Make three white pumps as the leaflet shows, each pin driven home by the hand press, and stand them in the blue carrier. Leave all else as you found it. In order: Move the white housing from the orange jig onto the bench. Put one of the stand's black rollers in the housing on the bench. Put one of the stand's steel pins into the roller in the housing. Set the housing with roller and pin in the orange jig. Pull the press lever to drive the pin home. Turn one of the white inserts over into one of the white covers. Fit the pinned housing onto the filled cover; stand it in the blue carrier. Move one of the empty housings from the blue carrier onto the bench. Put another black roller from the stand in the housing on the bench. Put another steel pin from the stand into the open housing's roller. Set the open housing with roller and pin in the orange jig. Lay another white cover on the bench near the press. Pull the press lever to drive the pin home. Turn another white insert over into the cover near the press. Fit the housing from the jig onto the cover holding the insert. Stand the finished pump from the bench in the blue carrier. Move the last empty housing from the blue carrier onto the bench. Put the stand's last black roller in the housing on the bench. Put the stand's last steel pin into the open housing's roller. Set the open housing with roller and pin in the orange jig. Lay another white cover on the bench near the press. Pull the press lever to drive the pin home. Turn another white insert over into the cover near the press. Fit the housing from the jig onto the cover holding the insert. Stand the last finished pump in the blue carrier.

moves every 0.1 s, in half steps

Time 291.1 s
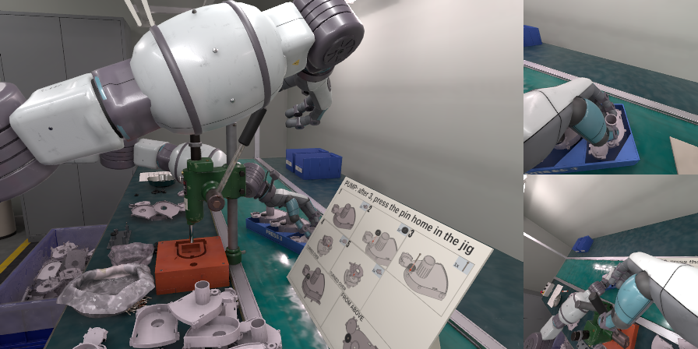C514 R504510429436542564577536553072t521511653i530604655m506604654e415517354 L534606500547577457434499425020t522462653i534423654m509421654e380546526

L500496500
L500476500
L500450500
L493434501
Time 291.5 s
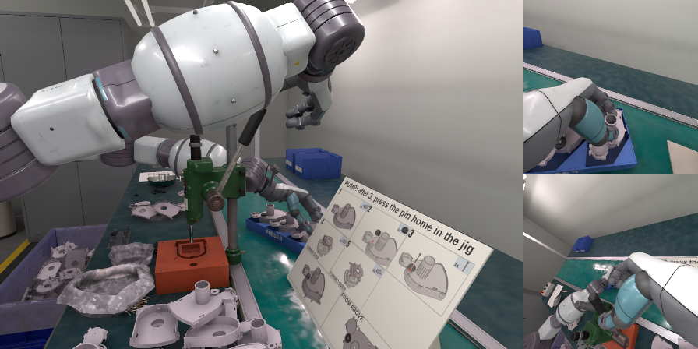C514 R504510429436542564577536553072t521511653i530604655m506604654e415517354 L534600500547577457434499425020t522462653i534423654m509421655e379544527

L482432501e491454531
L453436508500496500500
L422444516
L396456521499494501500
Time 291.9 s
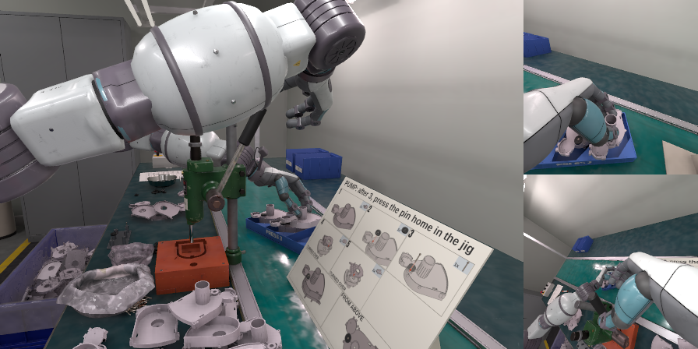C514 R504510429436542564577536553072t521511653i530604655m506604654e415517354 L523588502549577459436500424020t522462653i534423654m509421655e373534539

L388466521499496501500e429460603
L385476518500496503500e428468593
L385482518500496503500e422472587
L383490516500496503500e424484580
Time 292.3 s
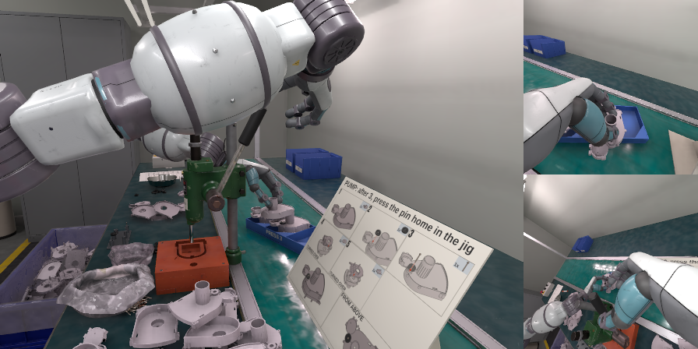C514 R504510429436542564577536553072t521511653i530604655m506604654e415517354 L500583506550577461439500421020t522462653i534423654m509421655e359528559

L383496516500496503500e427488571
L381504516500494503500e426494567
L382504515499494501500e426496561
L382510512499494501500e425498557
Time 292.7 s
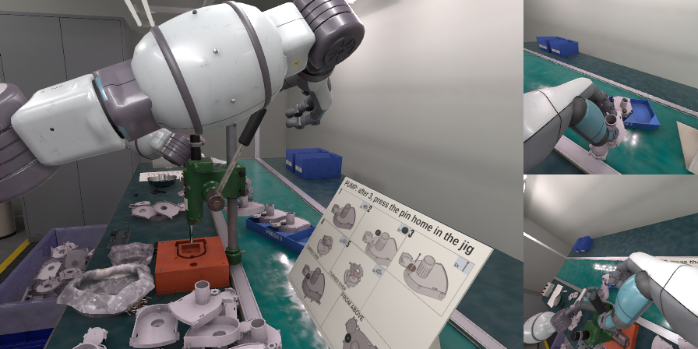C514 R504510429436542564577536553072t521511653i530604655m506604654e415517355 L477583509552577463443500418020t522462653i534423654m509421655e344526573

L382516512500494503500e429506550
L384516511500494503500e425502549
L384524511500494503500e428510543
L385526509e429514539
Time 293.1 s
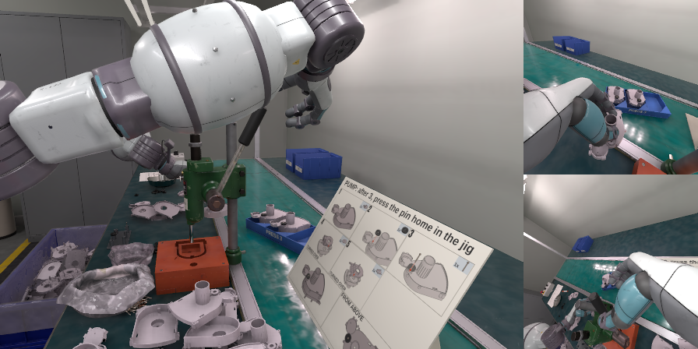C514 R504510429436542564577536553072t521511653i530604655m506604654e414516354 L454586511554577466447500415020t522462653i534423654m509421655e329527582

L384534511500494503500e429518539
L385536512501494501500e428516535
L388532512501494501500e428514532
L388534512501494501500e427518530
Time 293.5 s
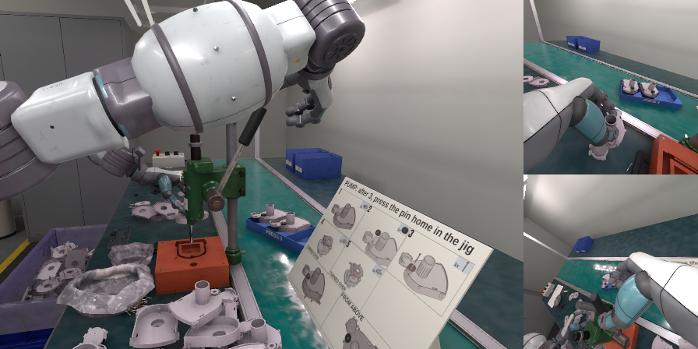C514 R504509429436542564577536553072t521511653i530604655m506604654e415516354 L431592514555577469450501413020t522462653i534423654m509421655e315530590

L386544513500494503500e424532527
L398542514499494501500e426526523
L408548513e436522516
L433548508500498503500
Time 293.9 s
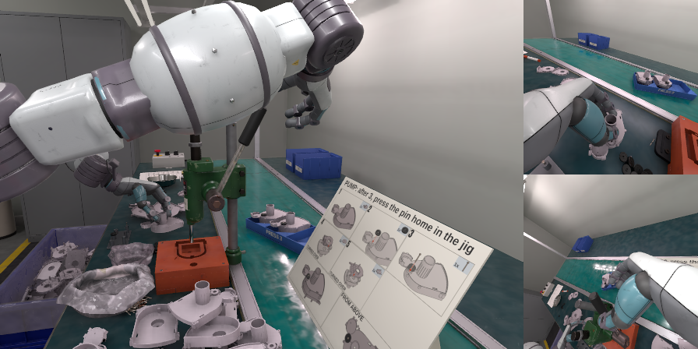C514 R503510429436542564577536553072t521511653i530604655m506604654e415517354 L411601516556577471453500412020t522462653i534423654m509421655e300536595

L466540505501498501500
L490536501
L497534500
L500522500
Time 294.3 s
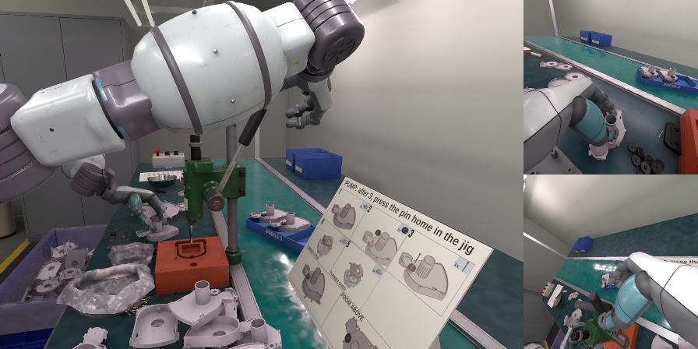C514 R504510429436542564577536553072t521511653i530604655m506604654e415517354 L408608517556578472454500411020t522462653i534423654m509421655e298539595

hold
hold
hold
hold
L500500500t500489497i499505499m500506498
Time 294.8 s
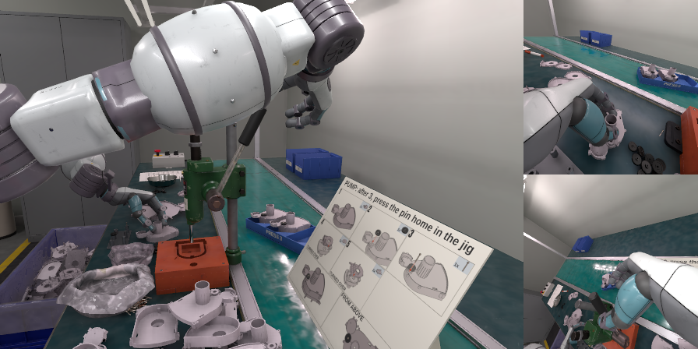C514 R504510429436542564577536553072t521511653i530604655m506604654e415517355 L408608517556578472454501411020t522462653i534423654m509421655e298540595

L499498501t500499500i500501500m500501500
Lt500501500i500499500m500499500
L499496501
L499496501t500500499i500499500m500499500
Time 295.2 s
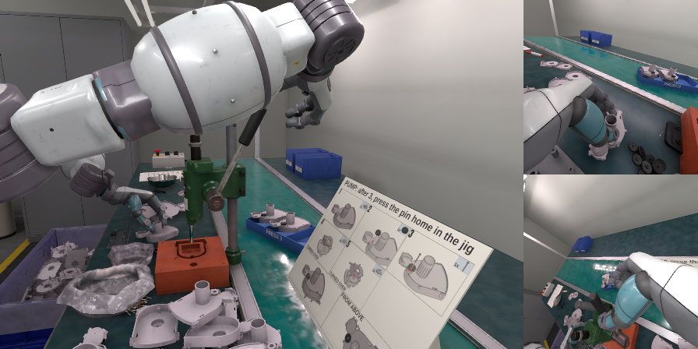C514 R504510429436542564577536553072t521511653i530604655m506604654e415517355 L408608517556578472454500411024t522465653i534421654m509419655e298540595

L499496501t500501500i500499500m500499500
L499498501t500504500i500495500m500495500
L499494501t500509500i500491500m500492499
L499478501t500510500i500489500m500490499
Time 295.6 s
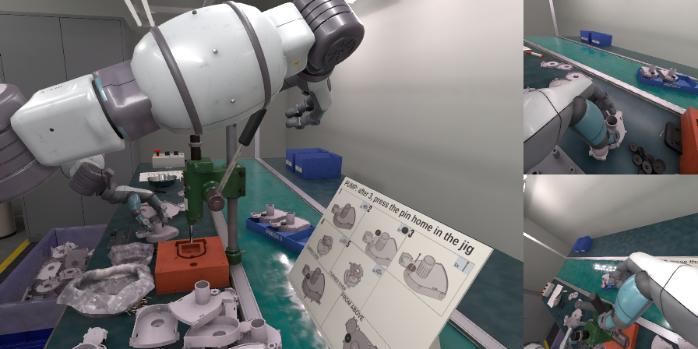C514 R504510429436542564577536553072t521511653i530604655m506604654e415517355 L408607517556578471454500411037t521471653i534414654m509413654e297540595

L500458500t500510500i500490500m500491500e491480503
L503444497t500506500e496470501
L503440497
L503446497
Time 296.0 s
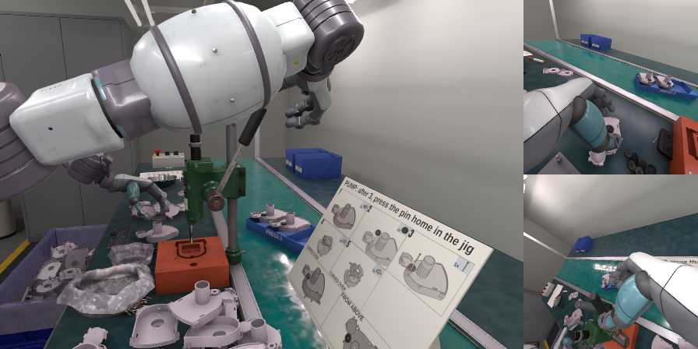C514 R504510429436542564577536553072t521511653i530604655m506604654e415517354 L408596517556578472454500411052t521478653i534406654m509406655e296535596

L503456500
L503474500
hold
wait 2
Lt500501501i499498501m500501500
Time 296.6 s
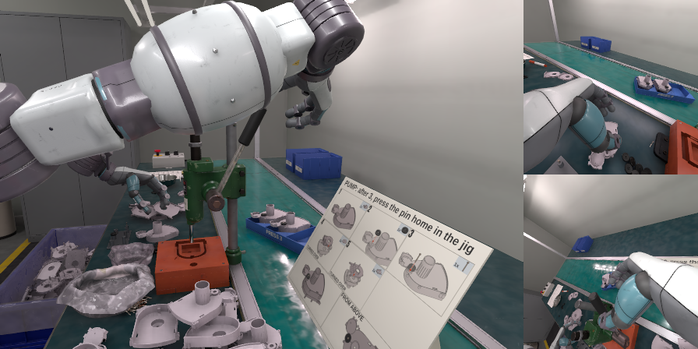C514 R504510429436542564577536553072t521511653i530604655m506604654e415517354 L408591517556578471454500411052t521478653i534406654m509406655e295533596

Lt500508501i498489502m499513494
Lt500520502i494477502m498530475
Lt500529499i491473499m499536451
Lt500526497i490478496m500523455
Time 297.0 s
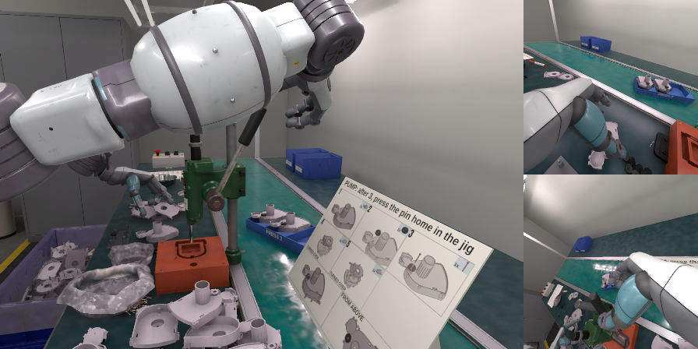C514 R504510429436542564577536553072t521511653i530604655m506604654e415517354 L408591517556578471454500411073t521504654i526378656m507443614e295533596

Li494489496m501506473
Lm501503490
Lm501501493
hold
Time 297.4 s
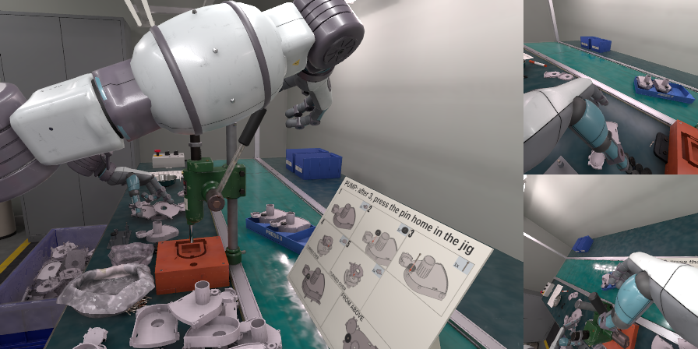C514 R504510429436542564577536553072t521511653i530604655m506604654e415517354 L408591517556578471454500411082t521514652i522376654m509446595e295533596

L500494500501506501500t500497501i499503500
L497486500507516504500t500494501i499507500m500500499
L496482501510528507500t500491501i500508499
L494484500511534509500t500490501i500507499e457484507
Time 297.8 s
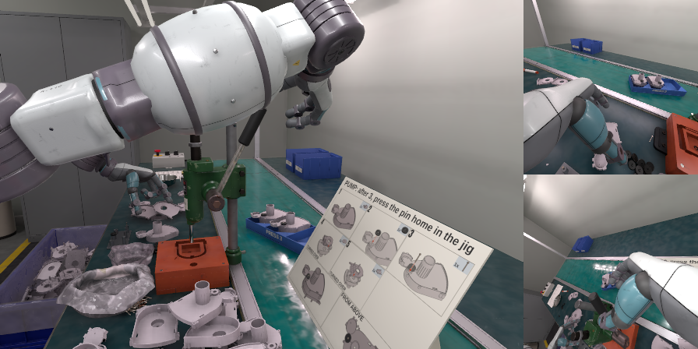C514 R504510429436542564577536553072t521511653i530604655m506604654e415517354 L408589517549581468443503418069t521506653i521386655m509446593e292532596

L494488500512538510500t500490500i500507499e457486507
L494492497514538509500t500489500i500509500e466486505
L494496500514538509500t500490500i500510500
L494498500513538507500t500490500i500510500
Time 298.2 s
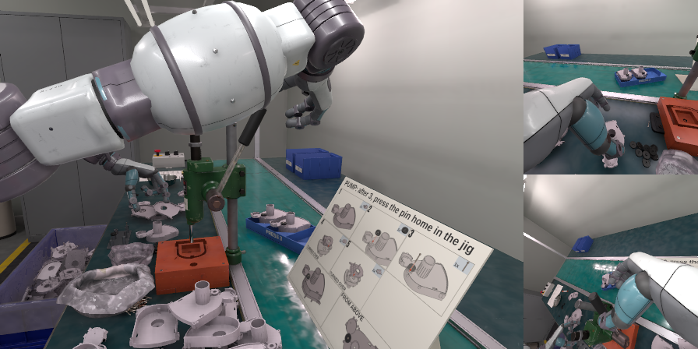C514 R504510429436542564577536553072t521511653i530604655m506604654e415517354 L406588516535587466423506436050t521492653i521397655m509446593e285530597

L492500500513540507500t500489500i500510500
L489504497513540507500t500490500i501511500
L490504495513540507500t500490500i501511500
L490506495511538506500t500491500i501511500
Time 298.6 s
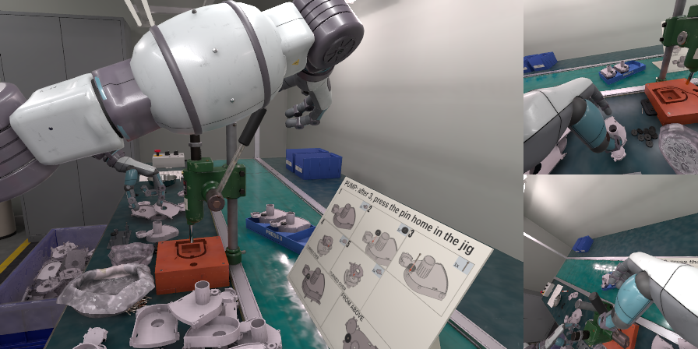C514 R504510429436542564577536553072t521511653i530604655m506604654e415517354 L403589515521592466408506460031t521480654i522411655m509446593e280529598

Re500502500 L487506495513538505500t500490500i500504500e486490500
L485508495513538505500t500490500i500504500
L480508494513540505500t500499499i500504499m500500499
L478512494513540505500t501493498i502513498m500500497
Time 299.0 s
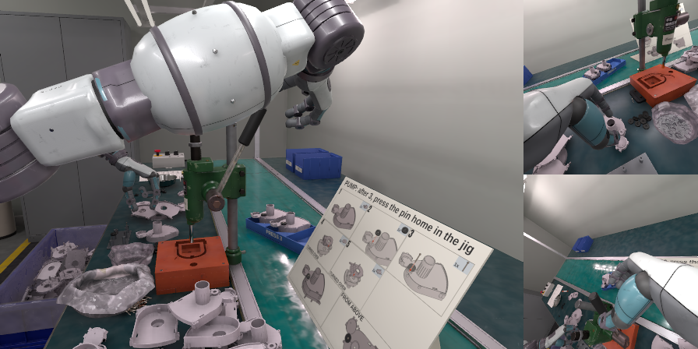C514 R504510429436542564577536553072t521511653i530604655m506604654e415517354 L399591514509595470401505486019t521471653i523417654m509446593e278528598

L478512494514540503500t500498500i500500501m500499500
L475512494513540502500t500496500i500500501
L471514492513538502500t501488498i501508498m500500498
L465516492514538500500t500500501i500497500m500500501
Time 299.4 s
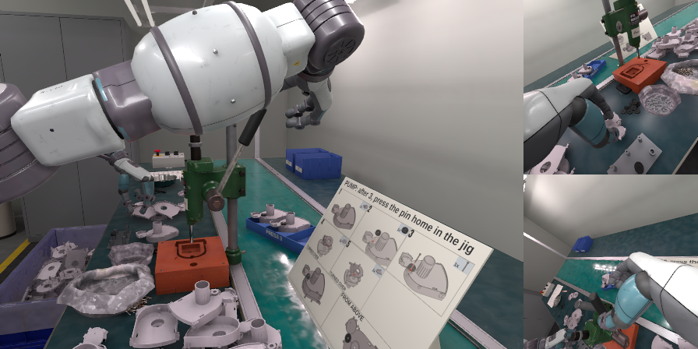C514 R504510429436542564577536553072t521511653i530604655m506604654e415517354 L394593513501598478401505514006t522462652i524425653m509445591e276528598

L459518489514538500500t499503501i499494501
Re501500499 L455520490516540499500t499506501e486498500
L451524489516538499500
L445528488517538498500
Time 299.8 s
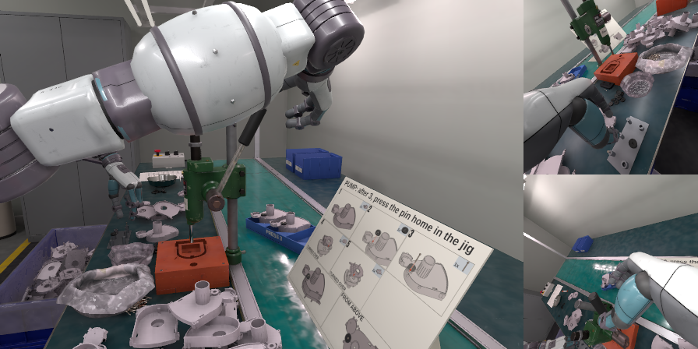C514 R504510429436542564577536553072t521511653i530604655m506604654e415517354 L384598511498599489408503540016t521468653i523416655m509445593e273528598

L445536488517534498500
L451546491514530498500
L463540493510522499500
L482522498
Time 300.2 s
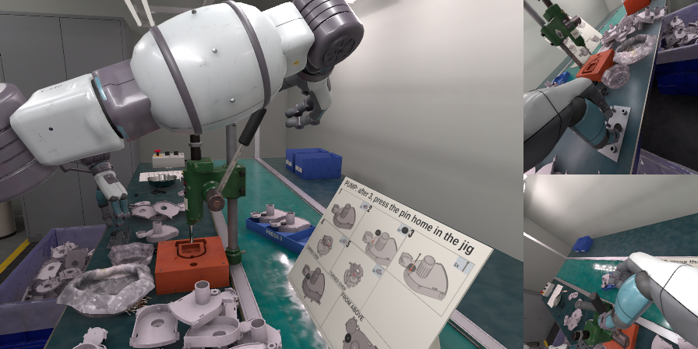C514 R504510429436542564577536553072t521511653i530604655m506604654e415517354 L375605510499600498418500557016t521468653i523416655m509445593e269532598

hold
hold
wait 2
L501512499
L500524497
